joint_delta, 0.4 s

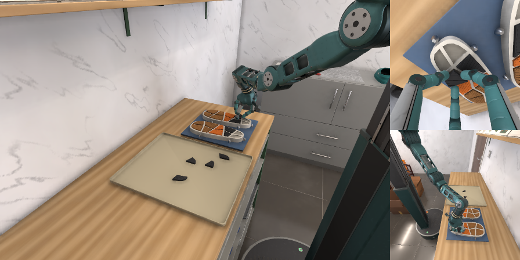R joints 64 47 37 -30 -87 -61, 292 -521 56, 21 -18 -96, 98 8 20, 29, tips 0 -22 152, 19 11 152, -21 12 152. Torso joints 750. Base. Camera 416 602 622, 9 -85 -51, -99 -11 1

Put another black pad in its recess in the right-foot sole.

R501498503500501496499t500502500i499500500m501499499 B500500500
